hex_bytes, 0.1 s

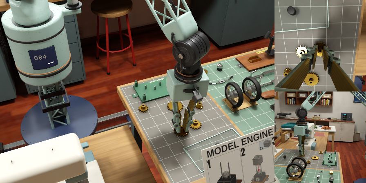R 151 872 786, 0 100 0, -98 0 -22, 17. Camera 907, -1 67 75, 100 1 0

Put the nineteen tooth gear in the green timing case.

7F68007E5800800800F10
